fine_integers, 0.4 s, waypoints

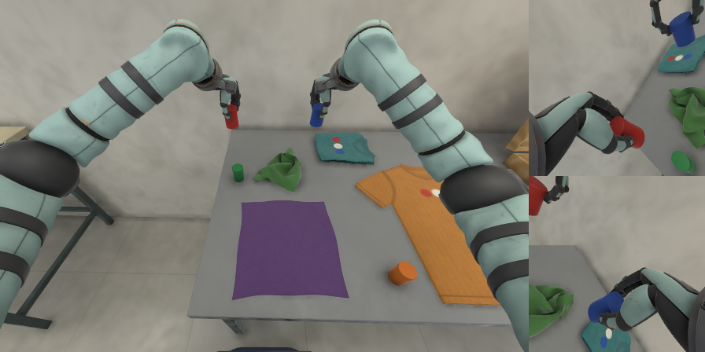R 682 -143 243, 13 -2 -99, 97 23 12, 29, tips 14 15 104, 18 57 105, 4 57 104. L 675 89 242, 10 -3 -99, -94 32 -11, 29, tips 13 -17 105, 18 -58 105, 3 -60 106. Base. Head 0 35. Camera 186 2 505, 69 0 -73, 0 -100 0
68190,-14329,24335,18846,23732,988,2940,1376,1479,10433,1813,5657,10501,418,5700,10441,67471,8926,24237,-17935,24930,-1268,2918,1256,-1706,10454,1784,-5774,10542,330,-5995,10552,0,0,0,7,6121

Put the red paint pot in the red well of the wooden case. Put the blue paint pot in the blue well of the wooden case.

68162,-14440,24396,18849,23732,1025,1442,1489,3657,9854,1758,4423,10114,381,4835,10102,67443,8826,24323,-17925,24915,-1246,1417,1342,-3847,9917,1711,-4537,10210,384,-5100,10253,-765,-8662,-18,31,6122
